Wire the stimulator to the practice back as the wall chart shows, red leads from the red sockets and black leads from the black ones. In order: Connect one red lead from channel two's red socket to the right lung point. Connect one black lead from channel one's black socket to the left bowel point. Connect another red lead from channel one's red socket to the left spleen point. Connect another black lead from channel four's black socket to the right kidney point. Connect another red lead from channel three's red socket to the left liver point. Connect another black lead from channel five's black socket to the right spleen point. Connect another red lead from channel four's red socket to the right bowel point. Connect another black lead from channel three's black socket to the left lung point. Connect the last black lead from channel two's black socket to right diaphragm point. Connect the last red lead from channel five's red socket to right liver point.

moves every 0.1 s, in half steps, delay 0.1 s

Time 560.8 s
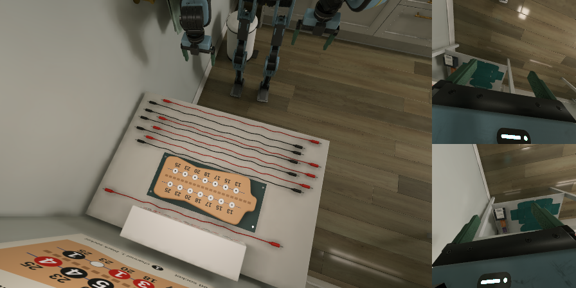C571 R477689414500600500597501475110e481660487 L586664408499600500597500475110e658619432

hold
B500503500
B501510500
B501518500
B501524500
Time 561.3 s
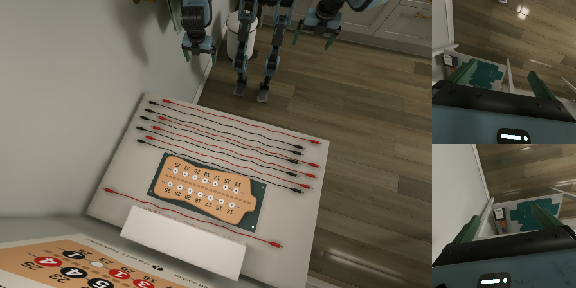C571 R480689413500600500597500475110e484660486 L589664407500600500597500475110e662618431

B502526500
B502525499
B501519499
B501510500
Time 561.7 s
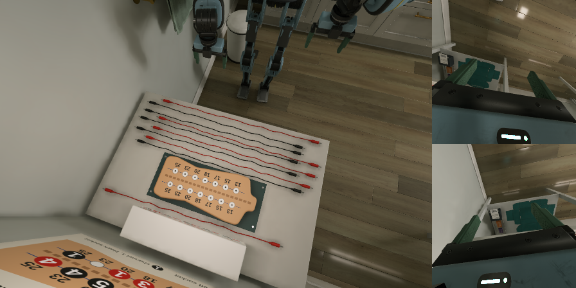C571 R491689410499600500597501474110e494660482 L600664403499600500597501475110e672618427

hold
hold
hold
hold
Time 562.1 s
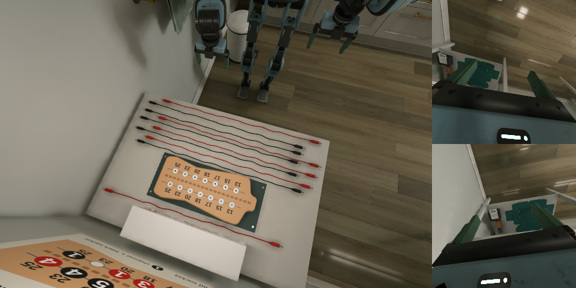C571 R491689410500600500597500474110e495660482 L599664403500600500597500475110e672619427

hold
hold
hold
hold
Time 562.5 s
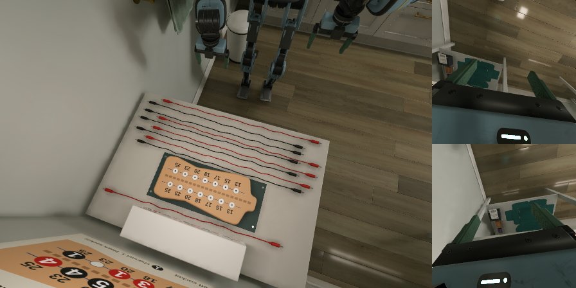C571 R491689410500600500597501475110e495660482 L600664403500600500597500475110e672619427

R498492492494496501460 L499500483496502502460
R496480483483492504460 L495500463488506507460
R497462472470484506460 L479500444478514512460
R499446466458478506467 L464498431469522515470
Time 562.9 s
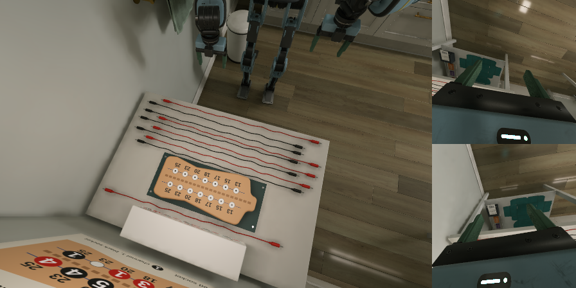C571 R491684406497599488598500481079e494660484 L598664395494599491595503470076e672619427

R509430472450480508500 L441494433460526517500
R523422486445482507500 L428490446456528517500
R539422509449488505500 L436488466464522512500
R546428525455494504500 L456490483476514508500
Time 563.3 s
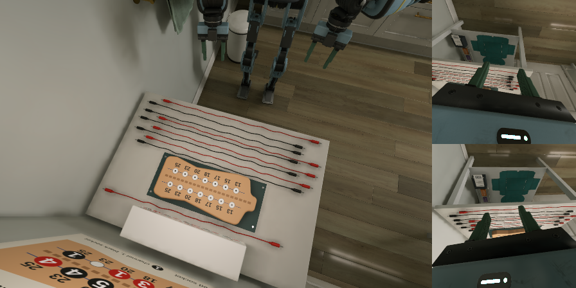C571 R496668403497587450600500495061e493666493 L585662383480592466588501452060e668621426

R540448523467498503500 L478494493487506506500
R527470517481500500500 L492498497
R513486509491502499500 L498500499
hold
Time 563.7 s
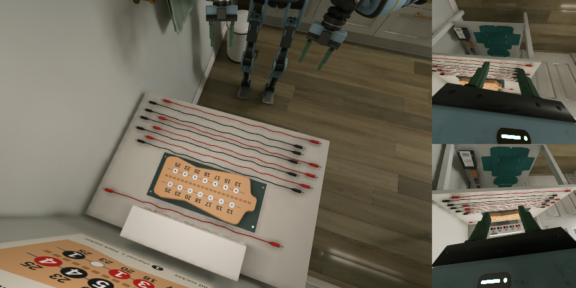C571 R502660407497577436600500495061e495669499 L582661382477589461586500450060e668621426

R500502500500500500500
hold
hold
Le496520507
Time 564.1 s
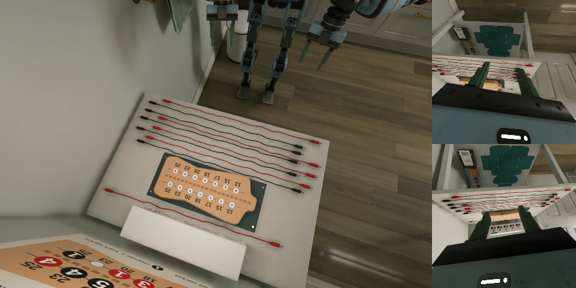C571 R502660407497577436600500495061e495670499 L582661383477589461586500449060e668621426

Le489548514
Le482560520
Le476562522
Le472560525
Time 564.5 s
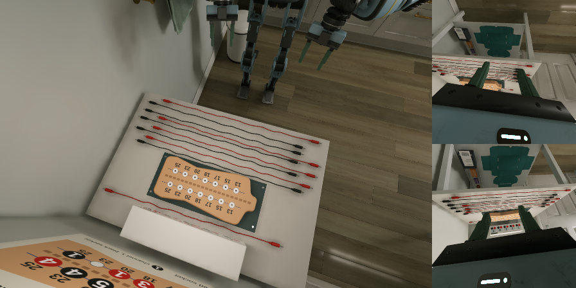C571 R502660407497577436600500495061e495669499 L582661383477589461586501449060e664633430

Le468560527
Le464560526
Le458556528
Le454554530
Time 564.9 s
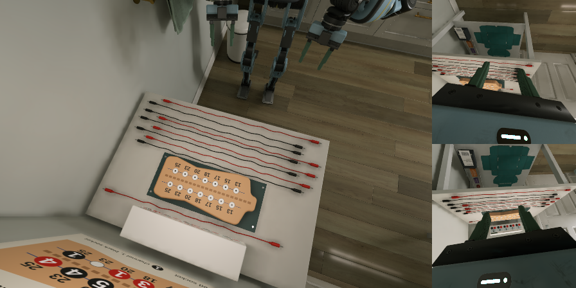C571 R502660408497577436600500495061e495670499 L582662383477589462586501449060e656646436

Le450550532
Le445548533
Le443542532
Le440538533
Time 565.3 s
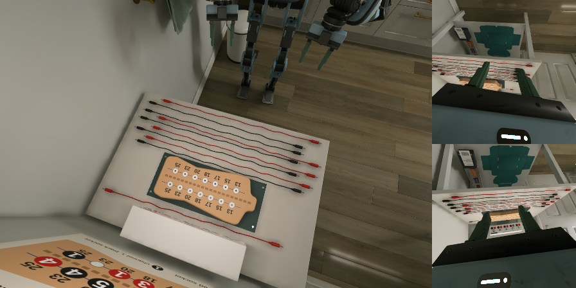C571 R502660407497577436600500495061e495670499 L582661382476589461586501449060e645657443

Le438532533
L499500502e435528534
Le436522532
Le458512520
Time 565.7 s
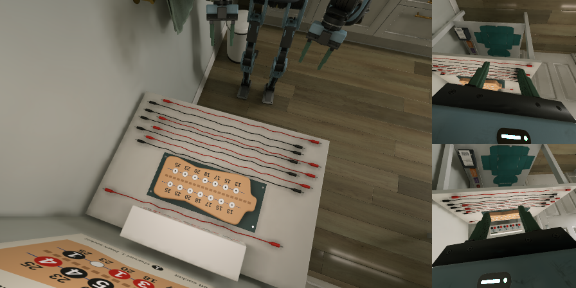C571 R502660407497577436600500495061e495670499 L582662383476589461586501449060e631663451

hold
hold
hold
hold
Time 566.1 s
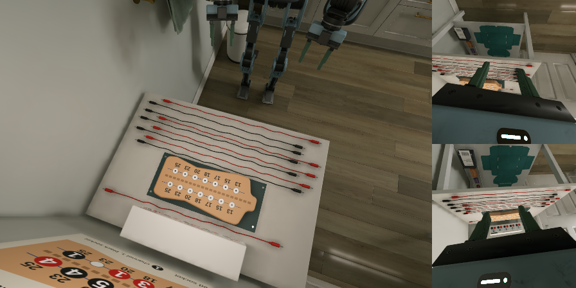C571 R502660407497577436600500495061e495670499 L582662383477589461586500449060e629663451

hold
B505499500
B513499499
B522498498
B530497498
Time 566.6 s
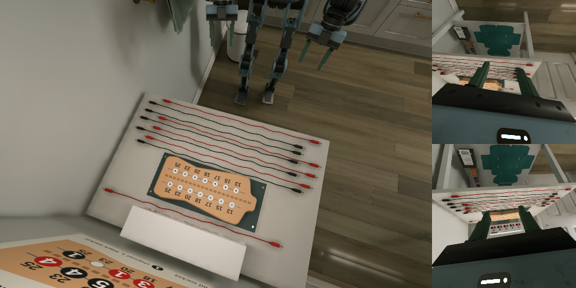C571 R501659405497576436600500495061e494670495 L580661380477589461586500449060e627663446

B537497497
B544497497
B551496496
B556495496
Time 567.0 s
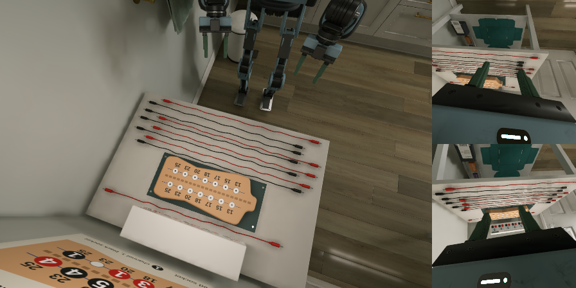C571 R494660389496577436600500494061e487670477 L573661363476589461586500448060e620663428

B560494495
B564494495
B567494495
B568494495
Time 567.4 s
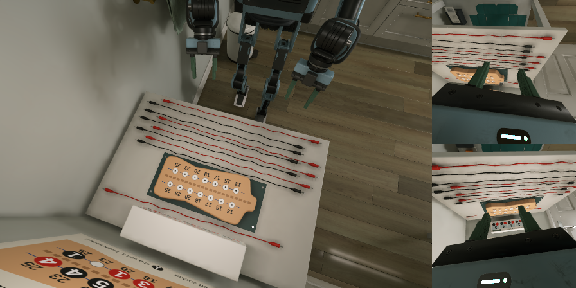C571 R482660364495577436600500492061e476670452 L561661337476589461585500447060e609663401

B569494495
B568494495
B566494495
B564494495
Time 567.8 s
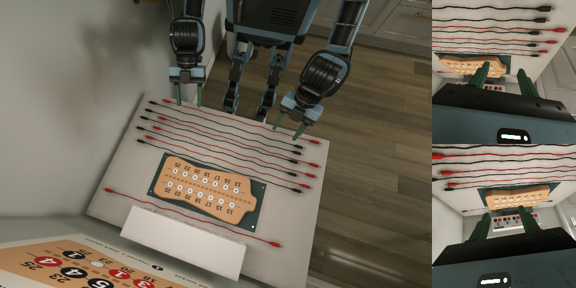C571 R469660336494577436600500491061e465669425 L548662308475589462584500446060e597663372

B561495495
B556495496
B550496497
B544496497
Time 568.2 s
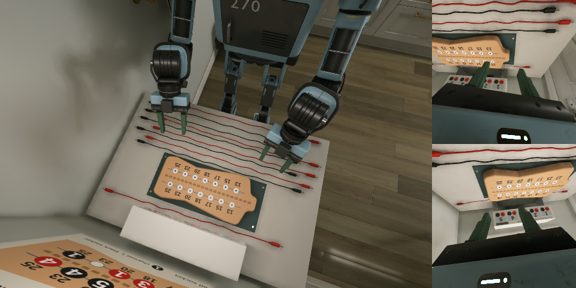C571 R458660313493577436599500489061e455669403 L536662283475589462583500445060e586663347

B537497497
B530497497
B521498498
B513499499
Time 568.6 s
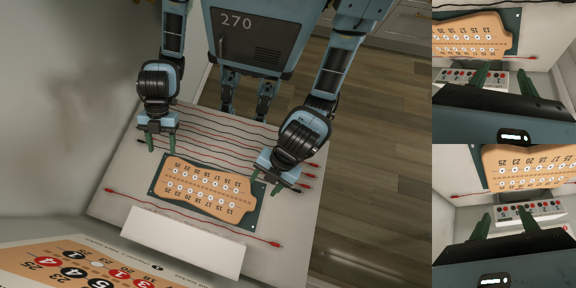C571 R451660299493577436599500489061e450669391 L529662269474589463583500444060e580663334

hold
hold
hold
hold
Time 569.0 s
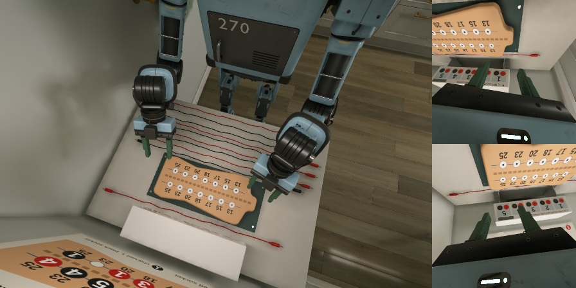C571 R450660298493577436599500489061e449670390 L528661268474589462583500444060e580663333

hold
R487506494500508500466 L497502501493500496469
R473512490500520500500 L495500504484500487500
R452520483500538500500 L490500508470498476500
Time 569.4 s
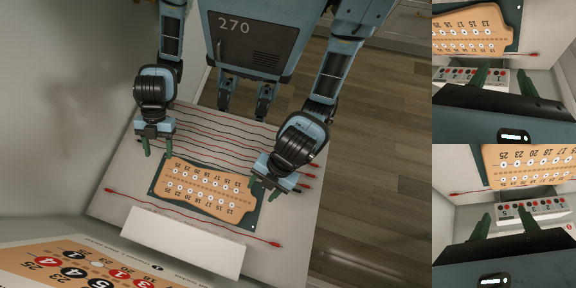C571 R448661297490577437599500484050e450670389 L528662268477588459583496444046e580664334

R431530474499552502500 L487502508459498468500
R420536469499560502500 L485502509452500464500
R415536469499564502500 L485498512449500462500
R414536470499566502500 L489496514446498462500
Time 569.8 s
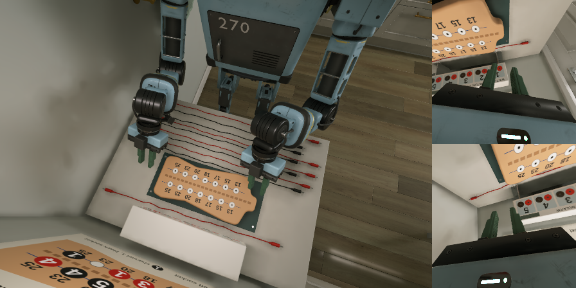C571 R433667291465576446585500447027e453668384 L525662270498574433578459452029e584665335

R418536473499564502500 L490494515445500464500
R433530478499554502500 L496494514445500464500
R450522484499540502500 L501494513445498464500
R472512491499522502500 L515494510446496465500e518506509
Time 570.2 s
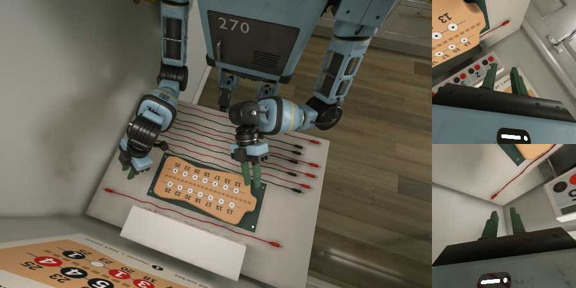C571 R417675285445576465554501416027e456663374 L523661273515538409561424478029e587665336

R491504496500510500500 L527498506448492471500e524512518
L547510490455484485500
R500500500 L561524468464476500500
L561538447480472523500
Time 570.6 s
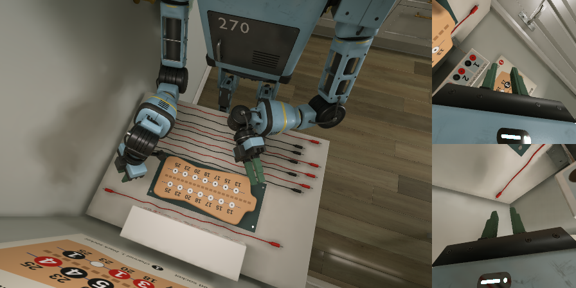C571 R414675285442575469548501412027e456662373 L531662272528500404547413514029e591667338

L554550432493468543500
L540552431504468553500
L528554432511472557500
L518554433514472559500
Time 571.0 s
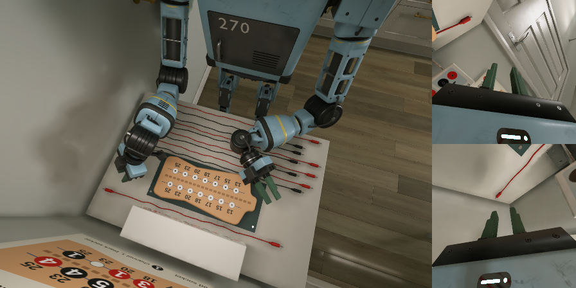C571 R414676285442575469548501412027e456662373 L542673258549509413567432530029e584667338

L511554436514472559500
L505552437515472558500
L501554436517472559500e449464465
L497552438518472560500
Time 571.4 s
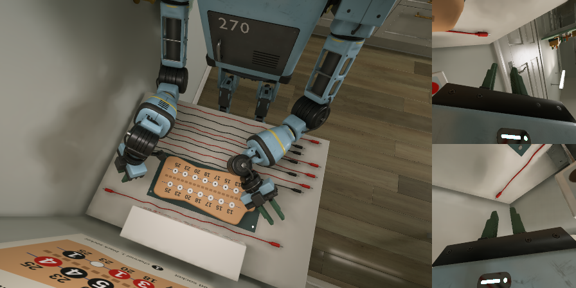C571 R414676285442575469548501412027e456662373 L544685243556540427582462542029e571661332

L496550440518472557500
L494550443518474552500
L492544447518476550500
L492530461514482538500
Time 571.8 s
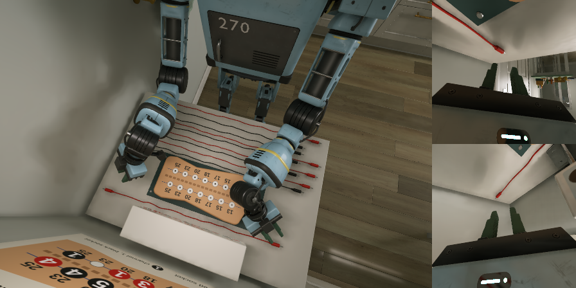C571 R414676285442575469548501412027e456662373 L544696230546570446582490557029e562648322

L494518477508488524500
L497510491504494512500
hold
hold
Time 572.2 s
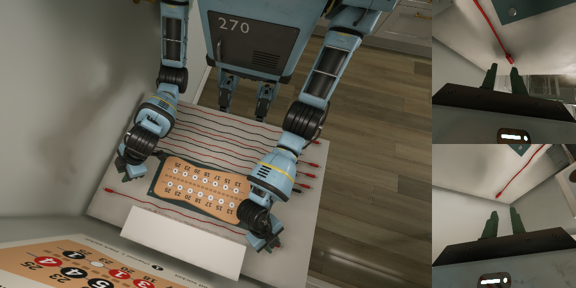C571 R414676285442575469548501412027e456662373 L543699226538580453577500563029e559642318

L501500498
hold
hold
R497502505494498506503
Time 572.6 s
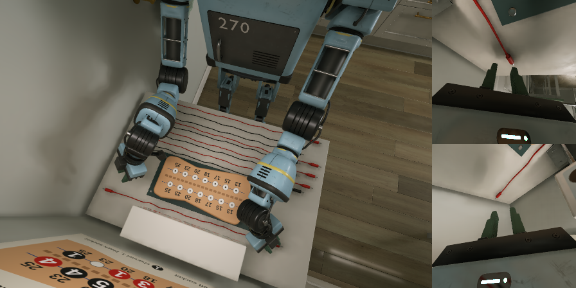C571 R414676285442575469548501412027e456662373 L543699226538580453578500563029e559642318

R491504513487494513500
R481510526476490525500
R474512533467486536500
R473516535460482539500e471542622
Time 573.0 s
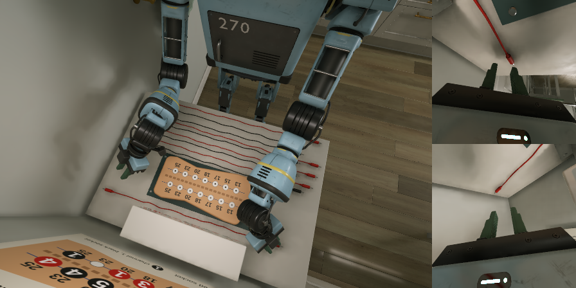C571 R411678290433558453554495416030e454670388 L543699226538580453578500563029e559642318

R471518529454480537500e467530620
R473524511453474529500e470516597
R477534487457470518500e474504562
R480540454466468497500
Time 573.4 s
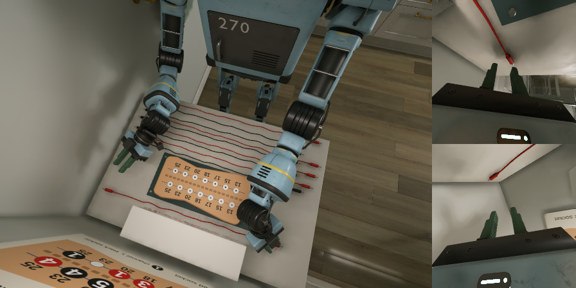C571 R405683292435523427571482432030e447674409 L543699226538579453578500563029e559642318

R485546421478466479500e456480464
R489542400492468464500e430460431
R493540393505474456500e417440410
R495528406513482458500
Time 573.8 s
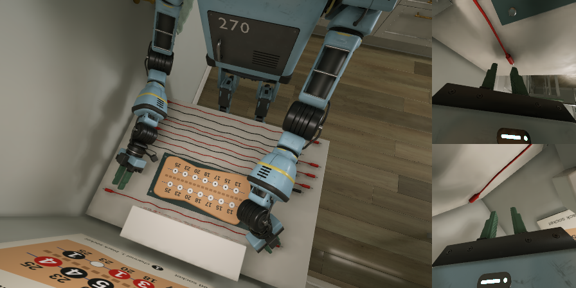C571 R403693272460529413577459451030e435666395 L543699226538579453578500563029e559642318

R494524425518488464500
R498520434519492467500
R497516443521496471500
R492514457522500476500
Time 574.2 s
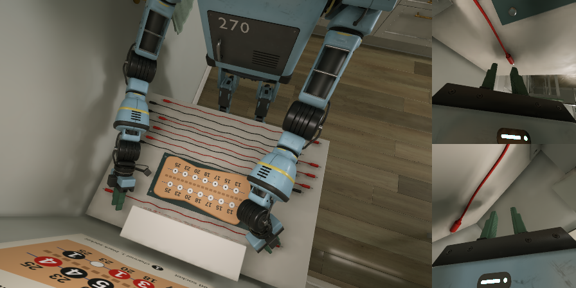C571 R402698257475549417568448448030e425651377 L543699226538579453578500563029e559642318

R489510466525504480500
R491514470526506481500e532444421
R491510485528510487500e542452427
R490514505533518493500e538454441
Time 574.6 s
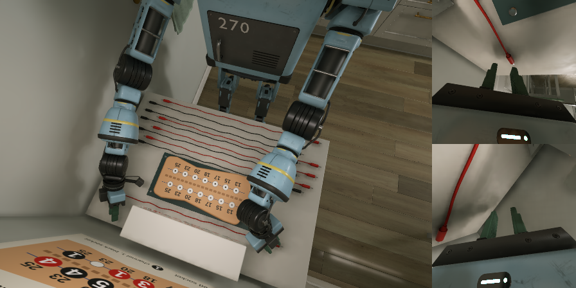C571 R399701251478567429559451435030e430638361 L543700226538580453578500563029e559642318

R479506522537526502500e535454449
R475504541535528513500e511482483
R474498555530530520500
R470498569529532526500
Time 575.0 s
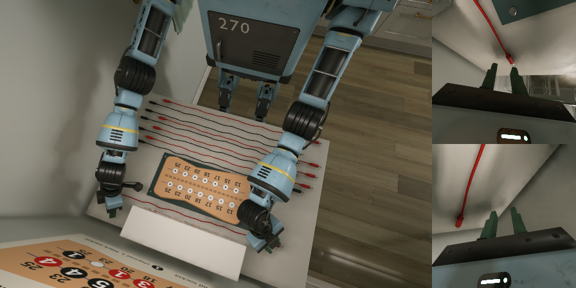C571 R393701259459579454546474415030e433634356 L543699226538579453578500563029e559642318

R469494577527534532500
R476492570524530530500
R483492548517520521500
R493496526510510511500
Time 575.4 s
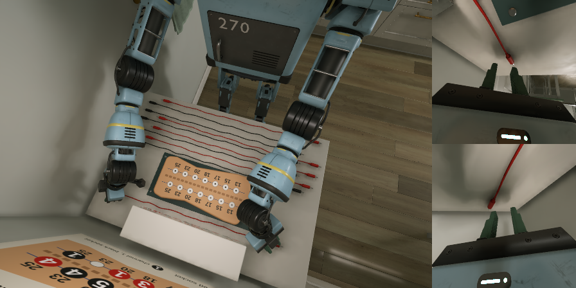C571 R388699274436574478530498405030e431637359 L543699226538579453578500563029e559642318

R498500511504504505500
hold
hold
hold
R503500502 L501500503
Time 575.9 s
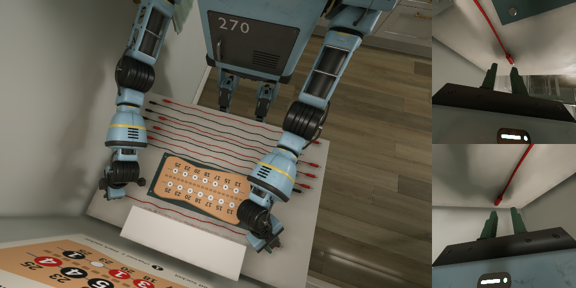C571 R387699275434573481528500404030e431637359 L543699226538579453578500563029e559642318

R505500508 L502500508 B503500500
R503502514 L505500515 B507500500
R502502516 L506502516 B510500500
R504502517 L505502515 B510500500
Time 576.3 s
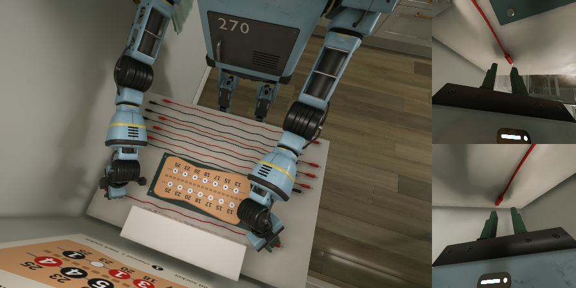C571 R388699275434573481528500404030e427639360 L543699226538579453578500563029e561647318

R506500513 L503500514 B509500500
R503498509 L503498509
L502500504
hold
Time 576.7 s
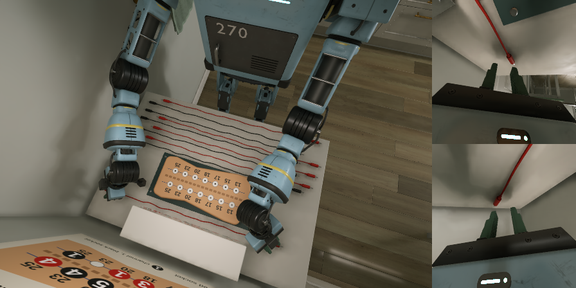C571 R387700275434573481528500404030e425640360 L542699225538579453578500563029e561649318

hold
hold
hold
R497508501500504500500 L504506498
